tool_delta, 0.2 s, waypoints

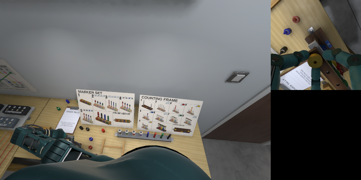R -416 752 183, 0 100 0, -94 0 -34, 30, tips 0 -23 151, 21 12 151, -20 11 151. Base. Head 25 52. Camera 1706, 0 79 62, 100 0 0

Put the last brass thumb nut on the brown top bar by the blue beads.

R500499500500500458500t500500500i500500500m499500500 B500500500 E499500
